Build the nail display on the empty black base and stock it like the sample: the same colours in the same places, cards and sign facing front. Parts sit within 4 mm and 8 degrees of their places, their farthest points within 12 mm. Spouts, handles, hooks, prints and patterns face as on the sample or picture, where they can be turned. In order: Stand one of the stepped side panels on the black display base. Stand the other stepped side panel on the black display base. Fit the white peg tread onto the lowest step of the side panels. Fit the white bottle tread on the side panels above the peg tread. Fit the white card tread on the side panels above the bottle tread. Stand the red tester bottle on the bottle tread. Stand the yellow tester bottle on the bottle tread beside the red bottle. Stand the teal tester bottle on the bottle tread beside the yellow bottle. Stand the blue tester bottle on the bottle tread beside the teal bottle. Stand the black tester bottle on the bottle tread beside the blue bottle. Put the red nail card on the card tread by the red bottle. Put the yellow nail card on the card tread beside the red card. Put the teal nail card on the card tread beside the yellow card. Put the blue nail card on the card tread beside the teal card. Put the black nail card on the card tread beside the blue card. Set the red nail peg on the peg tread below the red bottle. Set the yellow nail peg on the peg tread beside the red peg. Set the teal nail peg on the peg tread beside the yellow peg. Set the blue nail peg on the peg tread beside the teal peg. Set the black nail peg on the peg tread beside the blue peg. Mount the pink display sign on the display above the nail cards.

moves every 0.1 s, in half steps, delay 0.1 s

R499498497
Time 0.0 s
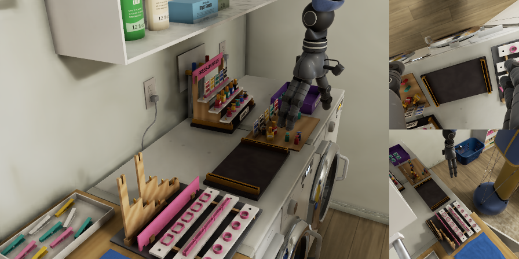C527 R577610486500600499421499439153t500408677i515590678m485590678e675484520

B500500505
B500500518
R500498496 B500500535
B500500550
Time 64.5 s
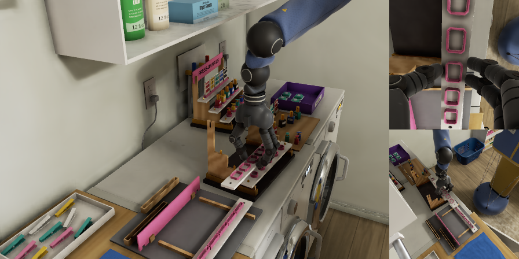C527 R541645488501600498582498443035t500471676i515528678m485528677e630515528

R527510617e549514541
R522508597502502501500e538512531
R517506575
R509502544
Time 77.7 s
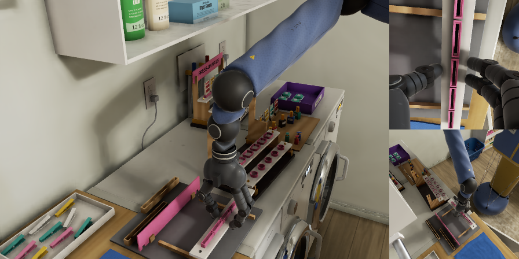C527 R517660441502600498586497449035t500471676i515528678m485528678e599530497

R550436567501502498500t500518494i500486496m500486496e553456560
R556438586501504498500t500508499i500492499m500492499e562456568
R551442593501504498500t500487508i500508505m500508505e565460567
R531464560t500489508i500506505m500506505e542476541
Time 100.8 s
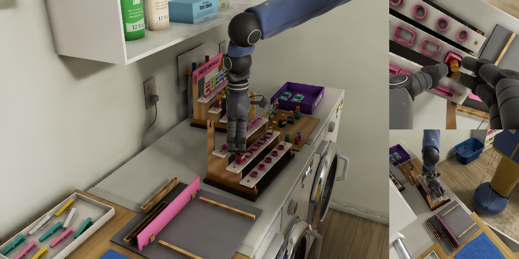C527 R530641497502600493480494402019t500479676i515520678m485520678e630522530

R501490496
R501482498
R503468499
R508458503500498500500t500498500i500502499m500503500
R520458514500492500500i500502499
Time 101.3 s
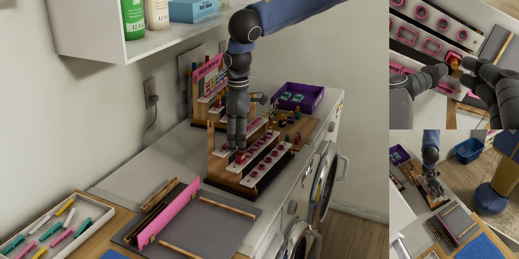C527 R530637497501600493480494402019t500479676i515520678m485520678e631519530

R534466530502484501500i500502500e527472512
R554478550502474501500
R570486564502468501500
R582490579502464501500
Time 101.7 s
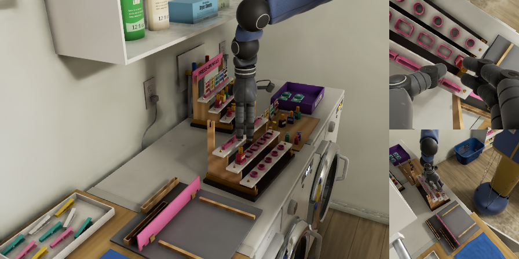C527 R539631505502600494494495400023t500477676i515522678m485522678e643514536

R585494587503460499500e577484541
R581498592503458499500e572484535
R577506592502458501500e572492535
R571514596502460501500e569502534
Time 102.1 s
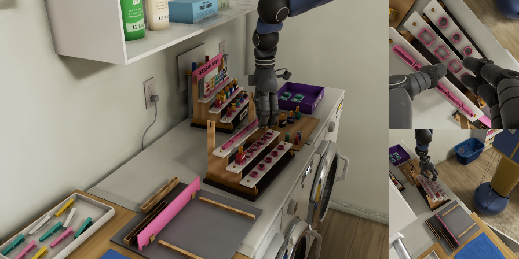C527 R554631522502600496520496402023t500477676i515522678m485522678e656511543

R566524599502460501500e559510530
R552536602502458501500e542518524
R537548601502458501500e532538524
R517562592502460501500e511562523
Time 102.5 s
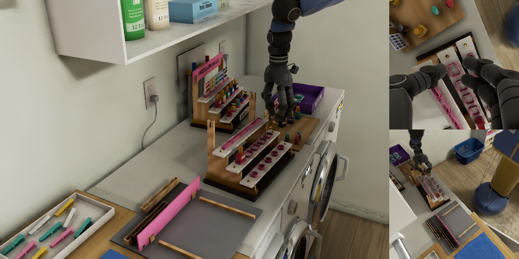C527 R568636543501600497548497412023t500477676i515522678m485523678e670511550

R501568584502462501500e492566516
R487562564501468503500e481564510
R484550543503476503500e483554506
R488528521504486501500e484538503
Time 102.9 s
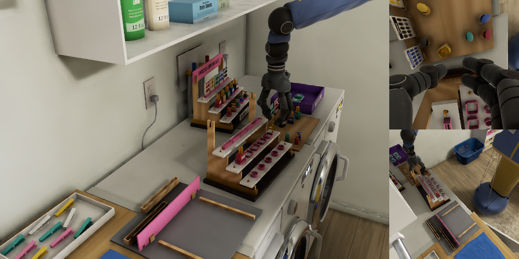C527 R569652563501600497572497430023t500477676i515522678m485523678e669525553

R493510506502494501500e485520499
R498500499502498501500
hold
R499496497
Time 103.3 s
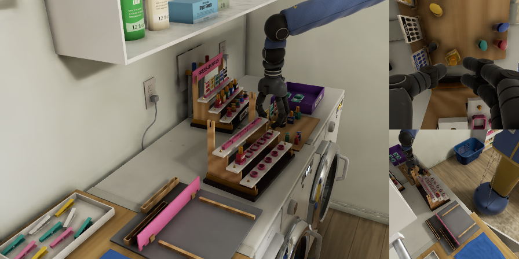C527 R568655565501600498575498434023t500477676i515522678m485523678e668527553

hold
hold
hold
hold
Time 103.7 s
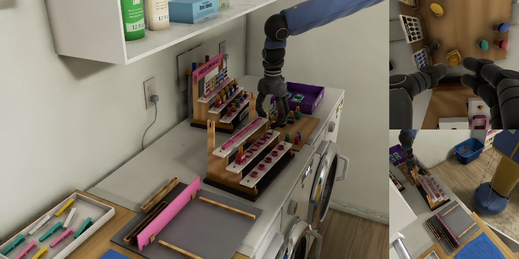C527 R567655565501600499575499434023t500477676i515522678m485523678e668527553

R500494496
hold
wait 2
R501504498
R501512498500498500500
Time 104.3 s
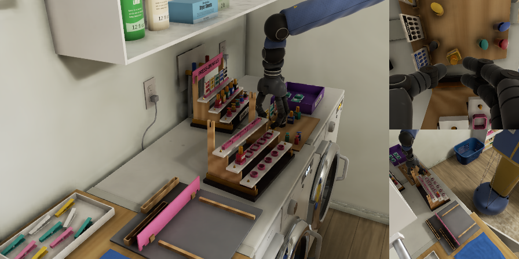C527 R567655565501600499575499434023t500477676i515522678m485523678e668527553

R501518498
R501518496
R501516496
R501512496t500504500i500496500m500497500
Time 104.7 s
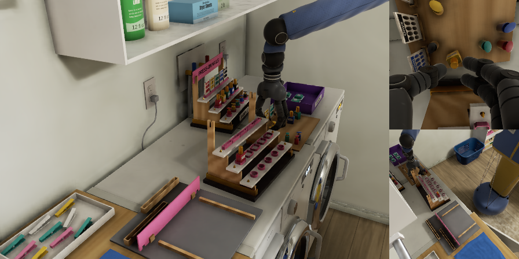C527 R567659565501600498575498434023t500477676i515522678m485523678e667530554

R501506496i500495500m500496500
Rt500504500i500495500m500496500
R501498498t500504500i500495500m500496500
R501500498t500504500i500495500m500496500
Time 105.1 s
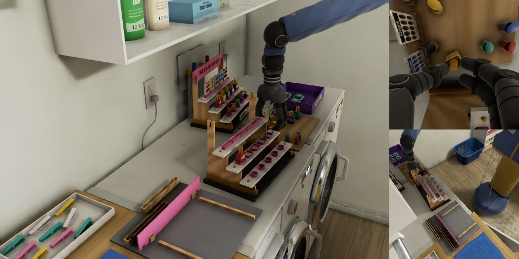C527 R567661565501600498575498434015t500481676i515518678m485519678e667530554

Rt500504500i500495500m500496500
R501500496t500504500i500495500m500496500
Rt500499500i500499500m500496500
Rt500499500m500496500
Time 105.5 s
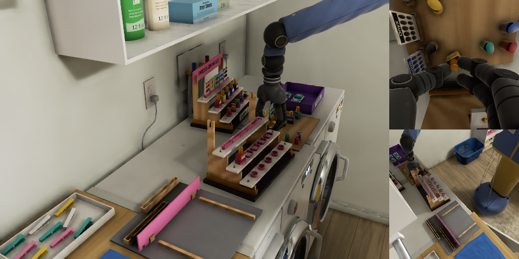C527 R567661565501600498575499434007t500484677i515514679m485514678e667531554

Rm500496500
Rm500496500
Rm500495500
Rt500501500i500498500m500500499
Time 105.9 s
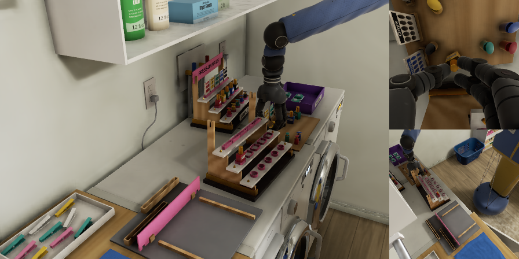C527 R567661565501600498575499434006t500483676i515514678m485510678e667531554

Rt500504499i500496499m500499499
Rt500506498i500495498m500498499
Ri500495498m500498499
Rt500505498i500494498m500498499
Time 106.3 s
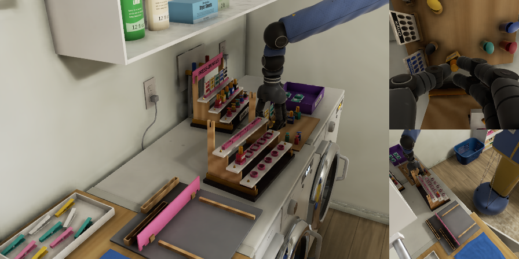C527 R567661565501600498575498434003t500485676i515513678m485508677e667531554

hold
R501492498m500499500
R501486498
R501478496500498500500
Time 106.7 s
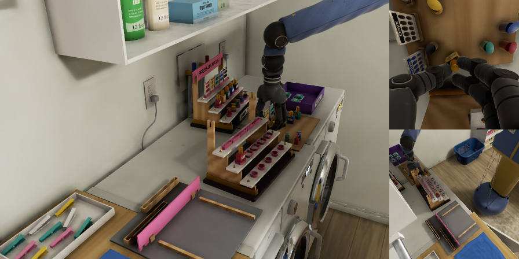C527 R567661565501600498575498434002t500485676i515513678m485506676e667530554

R505470491500496500500
R513456483500488500500
R521438472500480500500
R525420456500470500500e523446496
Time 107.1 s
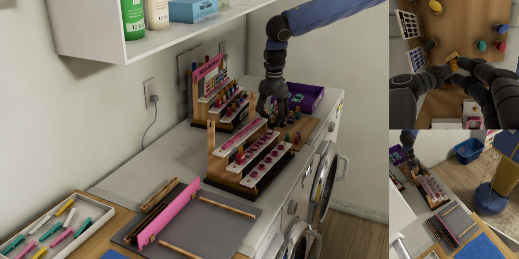C527 R569654563501600499579499439002t500485676i515513678m485506676e669527554

R523406438499462497500e519436490
R511404419500458496500
R490414405500456496500
R468434395499456497500
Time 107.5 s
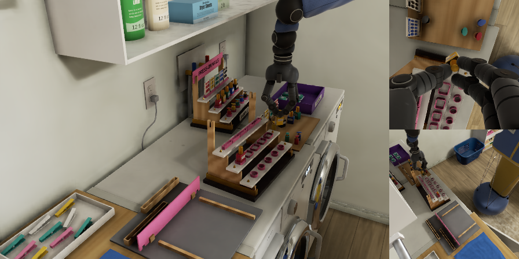C527 R572636549502600499593498463002t500486676i515513678m485506676e675514552

R450460388499456497500e433468462
R434484389500456496500e410478454
R424502393500456496500e400490448
R420516400501456498500e399500446
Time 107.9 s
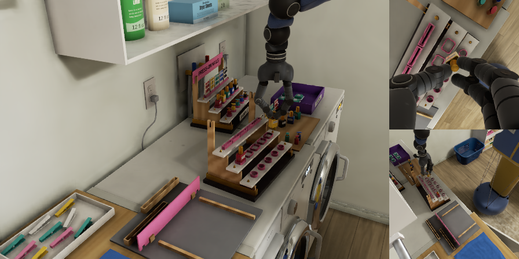C527 R559630524504600500600496499002t500486676i515513678m485506676e657506542

R419524406500458500500
R426524417500462500500
R439524433500468500500
R455518454500478500500
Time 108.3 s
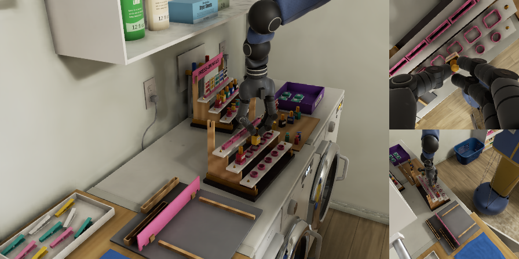C527 R544635509505600502597495524002t500486676i515513678m485506676e642507533

R475510474500488500500
R491502488
R500498496499498502500
hold
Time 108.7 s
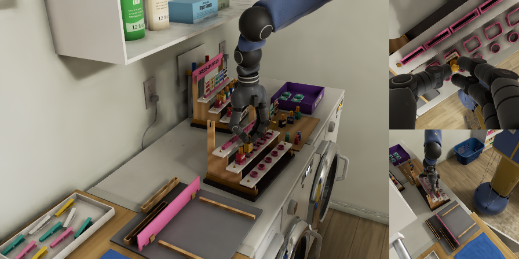C527 R539637504505600502595495532002t500486676i515513678m485506676e634508528

hold
hold
hold
R501498496502498501500
R503502497
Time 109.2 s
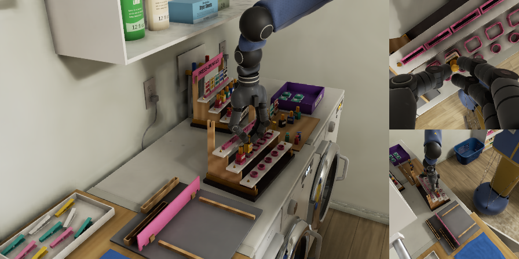C527 R539637504504600502594495533002t500486676i515513678m485506676e634508528

R503504497502496501500
R501506496
R501506496t500504499i500493497
R501506496502500501500
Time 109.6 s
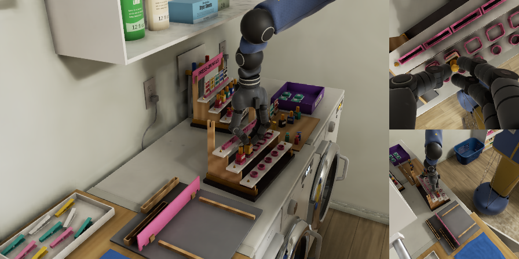C527 R540639504504600503594495534002t500486676i515513678m485506676e634509528

R501506496
R500504496
R501502498
R501500498t500502499i500496499
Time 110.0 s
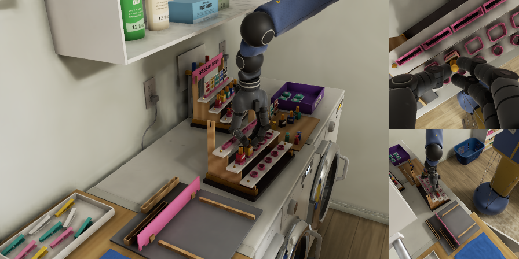C527 R540640504504600504594495534002t500485676i515513678m485506676e633510528

R501500496t500501500i500499500
R501500496t500499500i500501500m500502500
Rt500497500i500503500m500503500
Rt500496500i500504499m500505500
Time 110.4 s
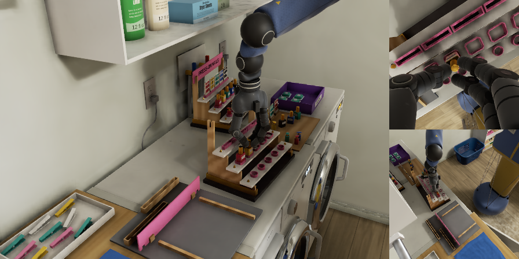C527 R540641504504600504594495534005t500484676i515515679m485507676e633510528

Rt500493500i500506500m500510501
Rt500495500i500505500m500510501
Rt500497500i500503500m500508501
Rm500505501
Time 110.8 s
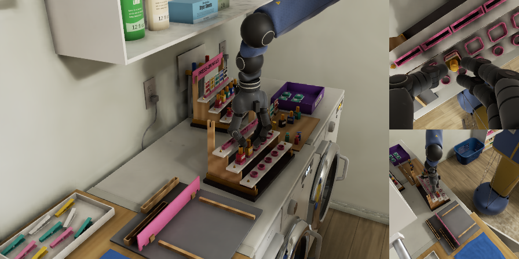C527 R540641504504600504594495534018t500478676i515520678m485517677e633510528

R501494496
R501488496
R501476498e501488496
R504460500500502500500e508478496
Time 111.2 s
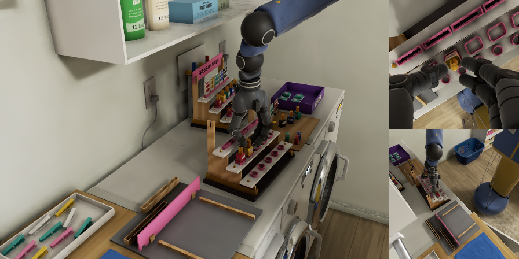C527 R540639504504600504594495534019t500478677i515520678m485519678e634509528

R517456506500504500500t500498500i500502500m500503500
R535468519500510500500
R555486542500518500500
R574500566499524502500
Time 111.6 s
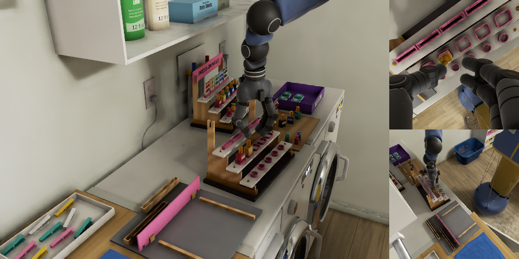C527 R546633509504600503596496527023t500476677i515522678m485522678e642505532

R585510582497528501500
R585516593498532499500e584520556
R580518600498534499500e581522551
R573518602500532500500e581526547
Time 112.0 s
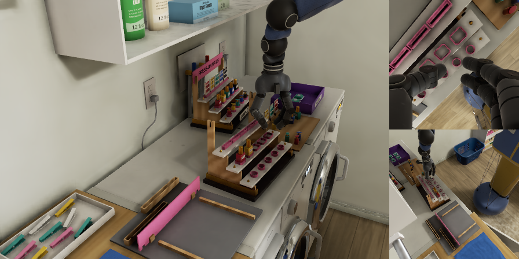C527 R564636529503600501600497505024t500476677i515522678m485522678e661508545

R572520605500532500500e578530544
R567520608500532500500e572530537
R563522613502532501500e567530533
R561524612502532501500e560532528
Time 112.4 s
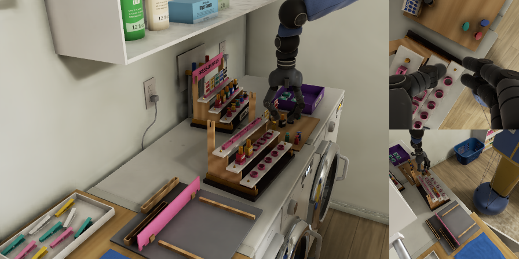C527 R578641552503600499598497482024t500476677i515522678m485522678e678514553

R559522613502532501500
R556522614500532500500
R552522615502532501500e546558525
R552524615502532501500
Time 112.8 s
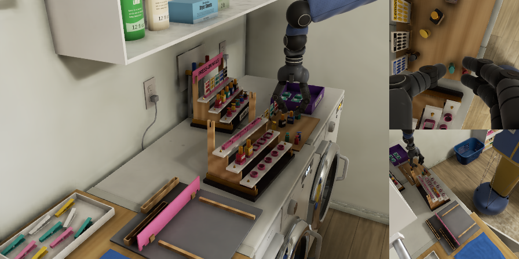C527 R589646574502600498592497462024t500476677i515522678m485522678e687519557

R553526616502532501500
R548522613501532503500
R543520603502530501500
R535516583504524501500
